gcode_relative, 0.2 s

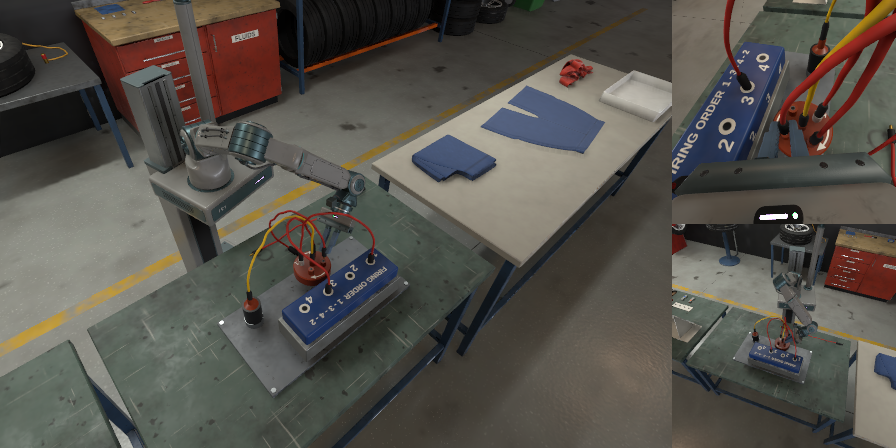R 581 -26 176, 6 -71 -70, -100 -9 0, 14. Base. Camera 1025 -706 1117, -36 60 -71, 84 55 4

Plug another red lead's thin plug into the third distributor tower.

G91 G1 X-0.6 Y-0.3 Z-5.1 A0.0 B0.0 C0.0 S0.3
